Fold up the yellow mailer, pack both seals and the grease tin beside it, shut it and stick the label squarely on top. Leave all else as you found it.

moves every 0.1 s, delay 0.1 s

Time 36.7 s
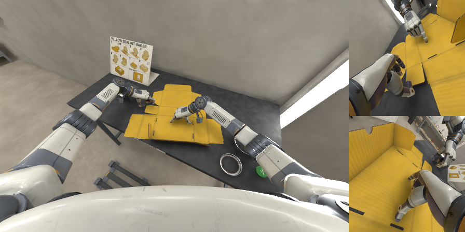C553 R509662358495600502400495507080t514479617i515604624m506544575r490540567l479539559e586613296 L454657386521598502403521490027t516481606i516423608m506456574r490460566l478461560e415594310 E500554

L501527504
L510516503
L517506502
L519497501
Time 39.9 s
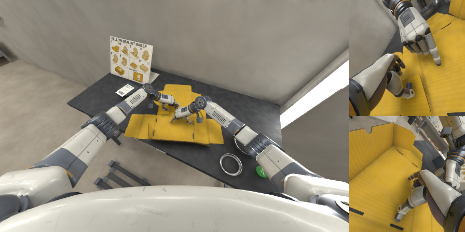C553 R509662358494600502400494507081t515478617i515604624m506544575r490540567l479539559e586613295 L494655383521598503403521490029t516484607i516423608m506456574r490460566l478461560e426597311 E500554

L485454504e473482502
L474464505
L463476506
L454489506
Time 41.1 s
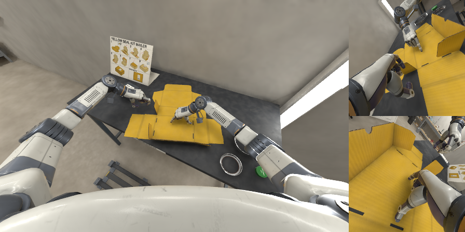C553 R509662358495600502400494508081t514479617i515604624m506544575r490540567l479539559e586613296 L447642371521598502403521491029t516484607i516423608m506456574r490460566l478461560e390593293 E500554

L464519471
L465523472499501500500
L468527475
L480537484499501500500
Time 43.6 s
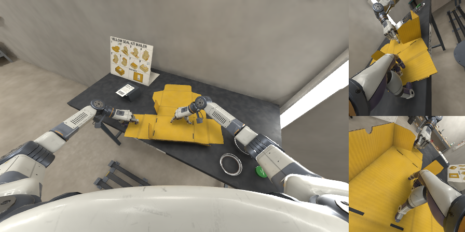C553 R509662358495600502400494508081t514479617i515604624m506544575r490540567l479539559e586613296 L431664354520598502402520494030t515484607i516423608m506456574r490460566l478461560e384599280 E500554

L506493501
L507490501
L508489501t502497498
Ri502488503 L510488501t502496498
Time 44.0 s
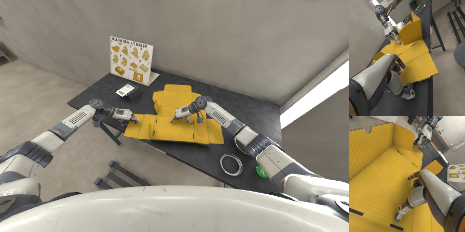C553 R509662358494600502400494508081t515478617i516604624m506544575r490540567l479539559e587613295 L432660353520598502402520494031t517486608i516423608m506456574r490460566l478461560e382597279 E500554

L511487501
L513487501t501495498
L515488501t501495497
L516490501
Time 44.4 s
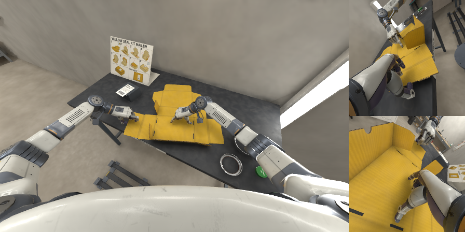C553 R510662358494600502400494507081t515478617i516604624m506544575r490540567l479539559e587613295 L434655353520598502402520494030t517485608i516423608m506456574r490460566l478461560e381596279 E500554

Ri502488503 L515491501
L505491502t500496498
L493494503
L486506504t499501500
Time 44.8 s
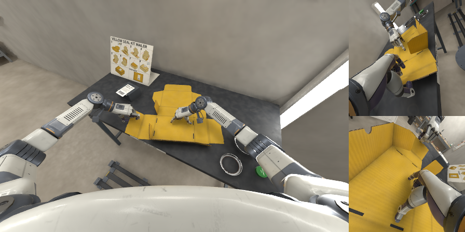C553 R509662358494600502400494507081t514478617i516604624m506544575r490540567l479539559e586613296 L436649353520598502402521494025t517480605i516423608m506456574r490460566l478461560e379594278 E500554

L485520504t499503501
Ri502487503 L487528504t499504502e505506502
L488528505
L494527504
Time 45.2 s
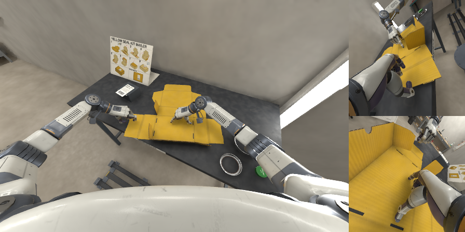C553 R509662358495600502400494507081t514479617i516604624m506544575r490540567l479539559e586613296 L430656353521598502402521494027t516482606i516423608m506456574r490460566l478461560e381595279 E500554

Ri501487503 L501524502
L509515502
L516506502
L517500501
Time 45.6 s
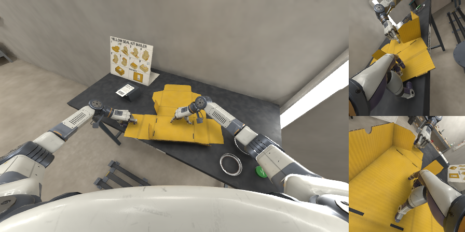C553 R509662358494600502400494507081t514478617i515604624m506544575r490540567l479539559e586613296 L430664353521598502402521494029t516483607i516423608m506456574r490460566l478461560e383599280 E500554

L514495501t500499500
L516486501t500497499
L519476502
L525465501t501494498e492488501
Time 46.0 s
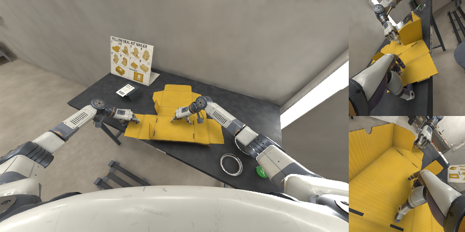C553 R510662358494600502400494507081t514478616i515603624m506544575r490540567l479539559e587613295 L435660353520598502402520493033t515488608i516423608m506456574r490460566l478461560e383597279 E500554

L531457501t501493497e492485503
L531455501
Ri502488503 L533458500
L539465500
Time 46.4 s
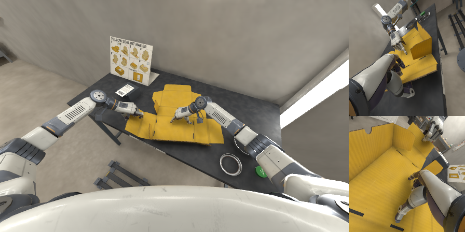C553 R509662358494600502400494507081t514478616i515603624m506544575r490540567l479539559e586613295 L446641352520598502402520494026t516481606i516423608m506456574r490460566l478461560e379592281 E500554

L544470500t500501500
L547478500
L547486500t499502500e514501519
L544493500e516503518
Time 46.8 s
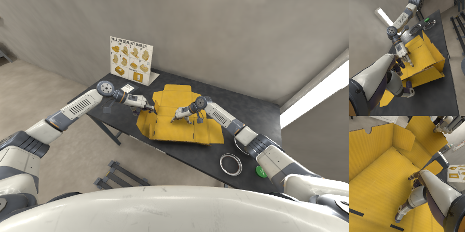C553 R509662358494600502400494507081t514478616i515603624m506544575r490540567l479539559e586613295 L465629351520598502402520494027t516482606i516423608m506456574r490460566l478461560e384591288 E500554

L535496501e514503514
L508492503t500501500e502497504
Ri502488503 L480486505t500502500
L464485506
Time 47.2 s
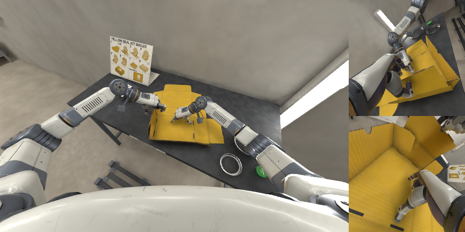C553 R509662358494600502400494507081t514478616i515603624m506544575r490540567l479539559e586613295 L473625350520598502402520493028t516483606i516423608m506456574r490460566l478461560e385590290 E500554

L465488506
L478494506
Rt504506504
Lt501500500
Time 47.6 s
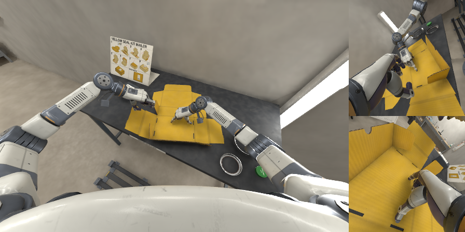C553 R509662358494600502400494507081t514478616i515603624m506544575r490540567l479539559e586613295 L462620351521598502402521493029t516484607i516423608m506456574r490460566l478461560e381587287 E500554

L501502503
hold
hold
L500502504t499500500
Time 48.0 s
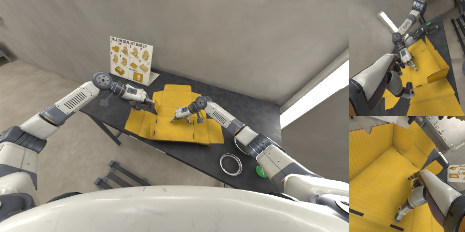C553 R509662358494600502400494507081t514477616i515603624m506544575r490540567l479539559e586613295 L462620351521598502402521494029t516484607i516423608m506456574r490460566l478461560e381587287 E500554

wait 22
Li500499501
Lt501503506i500495508m499500508r500501502l501501500
Lt502511514i501485516m499494527r500502518l501503510
Lt501521516i504477515m498468546r498481546l500495533
Lt499524510i504482508m499446541r494445552l496465547
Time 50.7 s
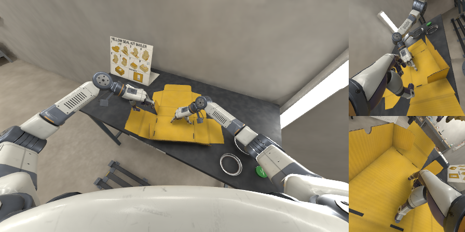C553 R509662358494600502400494507081t514477616i515603624m506544575r490540567l479539559e586613295 L462620351521598502402521494052t517495620i518404623m505451602r490461588l480464573e381587287 E500554

Lt500517503i502491501m501448524r498441536l491437533
Lt499507500i502496500m499471505r500456510l492444511
Lt499503499m499484499r502478499l498469495
Li501499500r501489498l500488494
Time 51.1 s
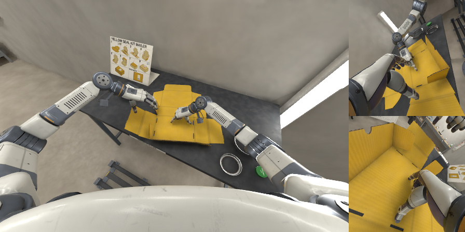C553 R509662358494600502400494507081t514477616i515603624m506544575r490540567l479539559e586613295 L462620351521598502402521494096t516511623i521394624m505400626r488400623l471401605e381587287 E500554

hold
hold
hold
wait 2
R515504495t502519506i501482503 L516504509499502507500
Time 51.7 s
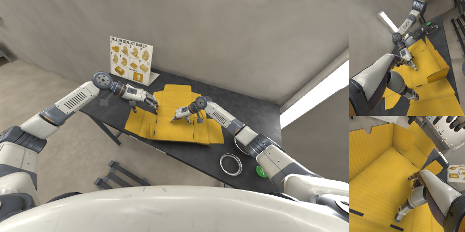C553 R509662358494600502400494507081t514477616i515603624m506544575r490540567l479539559e586613295 L462620351521598502402521494096t515512623i521394624m504394625r488394622l472398604e381587287 E500554

R525485493t501524508i500482497 L533508514499505513500
R530468493499502499500i500485495 L545515514500506514500
R528459490500504501500t499512503i499492485 L546522508500504511500
R523464481502509503500i500493485 L541528502500503506500e532508521
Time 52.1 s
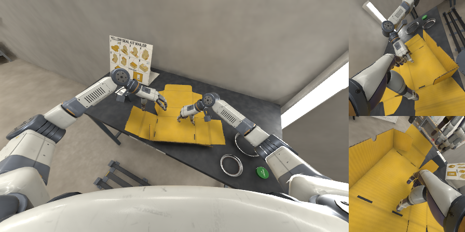C553 R520651353496600501401496510046t515503626i515583619m506544575r490540567l479539559e597609290 L477626354503600500400503500096t515512623i521394624m504394625r488394622l472398604e395588299 E500554

R517475475503514505500t500501497i500497492e537495470 L534534500e527512512
R513485474503517506500t501504494i501497495 L529539500
R511492476503517506500t501510486 L525542500501500499500
R510496476503516506500t500511483 L516543500
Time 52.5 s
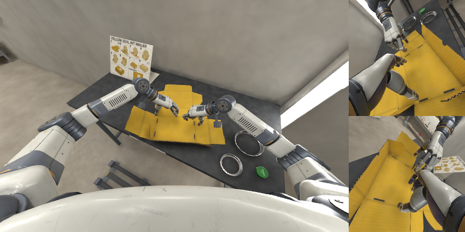C553 R526643345490599507405488529040t516506622i516578609m506544575r490540567l479539559e609608281 L489639355502600499400502502096t515512623i521394624m504394625r488394622l472398603e404592304 E500554

R509496475503516506500t500515494i501492498m500500498r500501498l500500499 L508542500
R507495473503517506500t499497502i500501500m500499500r500500499l500501500 L502539499
R507495474503517506500t500499498i500501500 L500533499
R508496475504516506500t500498495i499504501m500500501l500500501 L500526500
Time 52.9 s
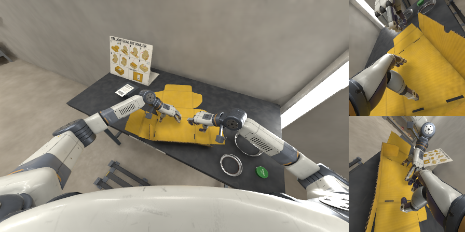C553 R530641333483597516418477553030t516515613i516576607m506543574r490540566l479539559e620607260 L493658355502600500400502502096t515512623i521394624m504394625r488394622l472398603e411602301 E500554

R508497475504516506500t500501494 L500519501
R508496474503516506500 L500516500
R508496475503516506500t500500499 L499519499
R508497477503517506500 L498520500t499497501
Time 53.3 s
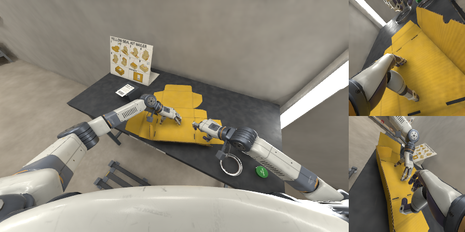C553 R533638323479594525435467569029t516516607i516577608m506544575r490540566l478539560e622609242 L493661356504600502400504501096t516516622i521394624m505396624r488394622l472397603e412603302 E500554

R507498481503516505500 L497520500t499495502m499497502
R505499490502510503500
R502501499 Lt499493502m498496502
Lt499493502m498496502
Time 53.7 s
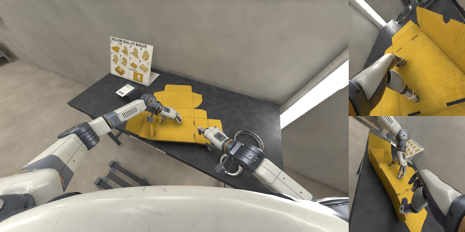C553 R536637317478592532448461576029t516516607i516577608m506544575r490540566l478539560e618611228 L493661357504600502400504501096t516515622i521394624m505395625r488394622l472397603e412604302 E500554

hold
L497520500498500502500t498493503m498495502
hold
R500502505499500500500 Lt498493503m497495501
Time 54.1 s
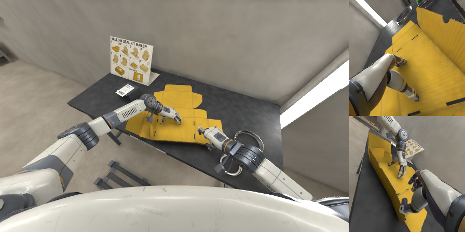C553 R536637317479592532448462576029t516516607i516577608m506544575r490540566l478539560e618611228 L493661357505600502400505501096t516514622i521394624m505395626r488394622l472397603e412604302 E500554

R501503507 Lt498492502
Lm497495500
hold
Lt498492502m496494500
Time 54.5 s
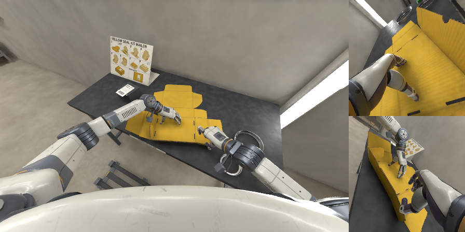C553 R536637318479592532448462576029t516516607i516577608m506544575r490540566l478539560e618611228 L493661357505600502400505501096t515513622i521394624m505394625r488394622l472397603e412604302 E500554

hold
hold
R501511504 Lt497492502
R501525504 Lt496494502
R501535504 Lt496497501
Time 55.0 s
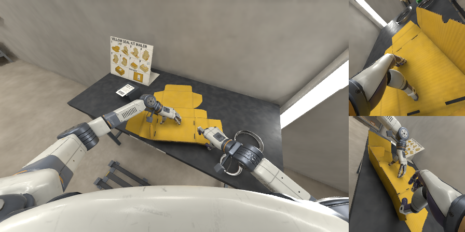C553 R536642318479592532448462576029t516516607i516577608m506544575r490540566l478539560e617612227 L493661357505600502400505501096t515512622i521394624m504394625r488394622l472397603e412604302 E500554

R501537504 Lt496500500
R503525511500495500500 Lt497502499
R506507521500488500500 Lt497503498
R505494530499484500500 L499520501t497502499m497493500
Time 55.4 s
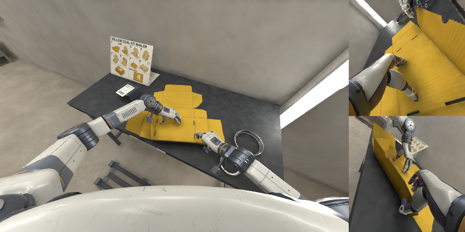C553 R536651321476592530442461572029t516516607i516577608m506544575r490540566l478539560e621610233 L493661357505600502400505501096t514514621i521394624m504395625r488394622l472397603e412604302 E500554

R500490532499482500500
R493490531499481500500e515474557
R486490528499481500500e504483551
R477493524499481500500e495492548
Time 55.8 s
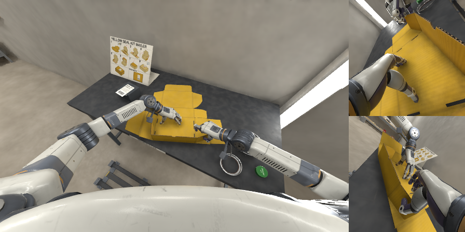C553 R533647332470593522425462554030t516516607i516577608m506544575r490540566l478539560e627599257 L493661356505600502400505501096t514515621i521394624m503394625r488394622l472397603e412604302 E500554

R473498521500481500500e487501543
R468505517500481501500t499501499 Lt498500500m499494501
R464511513499481501500
R464516506499481500500t500501499
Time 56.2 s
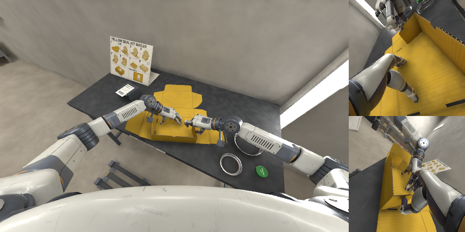C553 R522647337465593514414462534029t516516607i516577608m506544575r490540566l478539560e622600270 L493661356505600502400505501096t514515621i521394624m503392625r488394622l472397603e412604302 E500554

R467520498500483500500
R473520491500485500500 Lm499496500
R481515488500488500500 Lm499497500
R488510489500491500500 Lm499498500
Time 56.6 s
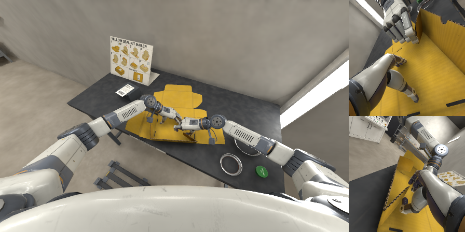C553 R508655333463593505408462511028t516517606i516577608m506544575r490540566l478539560e610609279 L494661356505600502400505501096t515516621i521394624m503390625r488394622l472397603e412604302 E500554

R493508492499495500500 Lm500499501
R501493499499500500500t501499500 Lm500500501
R511471509499507500500
R519456517500511500500 Lm500501502
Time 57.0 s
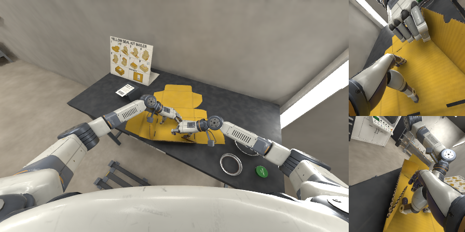C553 R507653330463593504408462509028t516517606i516577608m506544575r490540566l478539560e610609279 L494661356505600502400505501096t515516621i521394624m503390625r488394622l472397603e412604302 E500554

R522453520500512500500t500499500 Lm500502502
R525463526499510499500
R530479534499507498500 Lt497499500m500503502
R533498540498504497500
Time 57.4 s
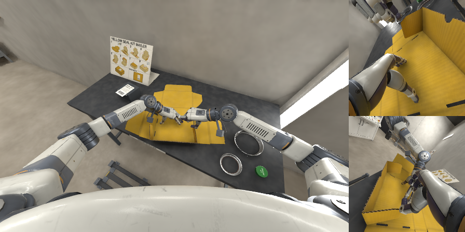C553 R517635339465593510410463523029t516517607i516577608m506544575r490540566l478539560e618600279 L494661357505600502400505501096t515516620i521394624m503391625r488394622l472397603e412604302 E500554

R534512543498501496500 Lm501504502
R534520543498499496500e493498514 Lt497499500m501505502
R534522543499499495500
R533521543499499495500 Lm501505502
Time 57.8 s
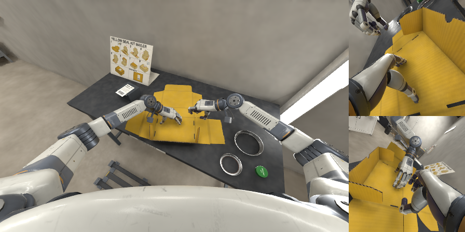C553 R532639355470595508408469525029t516516607i516577608m506544575r490540566l478539560e617598283 L494661356505600502400505501096t515516620i521394624m504391625r488394622l472397603e412604301 E500554

R533521543498499495500 Lm501506502
R532523542498499495500
R532526541499499495500 Lm501507502
R524534533499499496500
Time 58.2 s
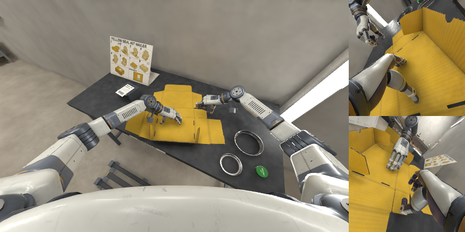C553 R548649374477597506406476524029t516516607i516577608m506544575r490540566l478539560e607598294 L494661356505600502400505500096t515517620i521394624m504392625r488394622l472397603e412604301 E500554

R512546521
R502543510500500498500 Lm501507502
R498528505 Lm501508503
R494512504 Lt496498500
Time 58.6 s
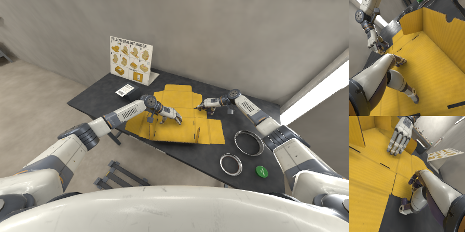C553 R550664379479598505405478523029t516516607i516577608m506544575r490540566l478539560e598602298 L494661356505600502400505500096t515517620i521394624m504392624r488394622l472397603e412604301 E500554

R489505503
R488505503 Lm501509503
Rt500501500 Lm501509503
Lt496498501m501509503
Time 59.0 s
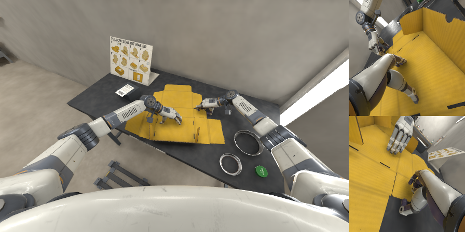C553 R548664380480598506405479523031t516514607i516577608m506544575r490540566l478539560e597602299 L493661357506600502400506500096t515517619i521394624m504392625r488394622l472397603e411604302 E500554

Rt500503499 Lm501509503
Rt500504499
R493503501e501499500 L495520500
R493500500t501505499 L495522500
R493496501t502505498 L494523500m501509503
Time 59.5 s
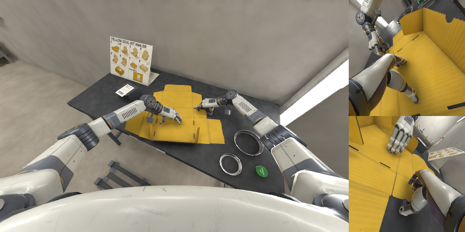C553 R548664380480598506405480523031t515514608i516577608m506544575r490540566l478539560e597602299 L494662357506600502400506500096t515518619i521394624m504393625r488394622l472397603e411604301 E500554

R493493501
R492491502t503506497
R490490502
R488489502t504505497 Lm500509504
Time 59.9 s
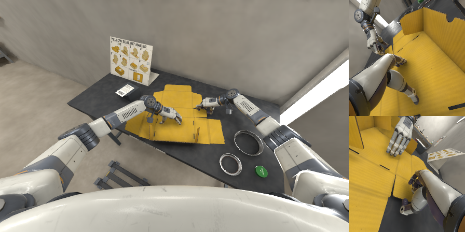C553 R548661379480598506405479523030t514516607i516577608m506544575r490540566l478539560e599601299 L494662357506600502400506500096t515519619i521394624m505393625r488394622l472397603e411604301 E500554

R486488503
R484488503t505504498
R482489502
R490492501t504502499 Lm500509503
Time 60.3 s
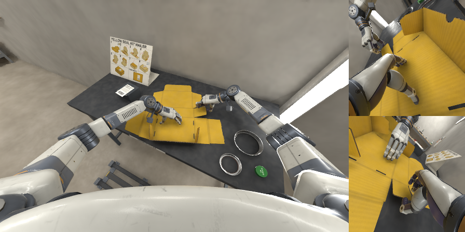C553 R546653380480598506405479523027t515519606i516577608m506544575r490540566l478539560e601598299 L494662357507600502400507500096t515519619i521394624m504394625r488394622l472397603e411605302 E500554

R503495500t504501499
R513509501t503499500
R518528502t499497501
R512537502t497497501
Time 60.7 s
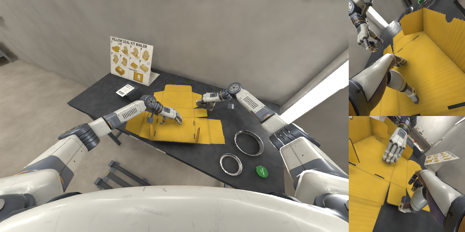C553 R548651379480598506405479523025t519520605i516577608m506544575r490540566l478539560e603598298 L494662357507600502400507500096t515518619i521394624m504393625r488394622l472397603e412604302 E500554

R504532504t497497501 Lm500510503
R494521505
R486511504e494501504
R481501505
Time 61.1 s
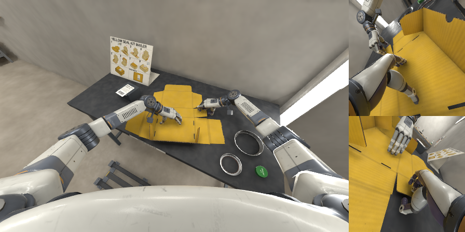C553 R549664379479598505405478523029t516517607i516577608m506544575r490540566l478539560e598602298 L494662357507600502400507500096t515518619i521394624m504393625r488394622l472397603e412604301 E500554

R479493505
R479484505
R478474506
R473472506
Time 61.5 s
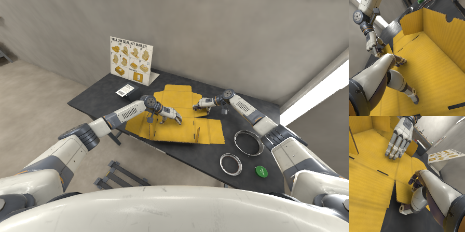C553 R541658379479598506405479523029t516516607i516577608m506544575r490540566l478539560e598601300 L494662357507600502400507500096t515518619i521394624m504393625r488394622l472397603e412604301 E500554

R468477506 Lm500510502
R463487506t500501500
R459495507
R460507507e479501512
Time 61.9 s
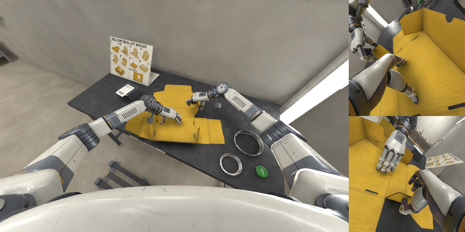C553 R529649380479598506405479523029t516516607i516577608m506544575r490540566l478539560e595599303 L494662357507600502400507500096t515518619i521394624m504393625r488394622l472397603e412604302 E500554

R463516506 Lm500510503
R475516505
R488510504t500500499
Lm500511504
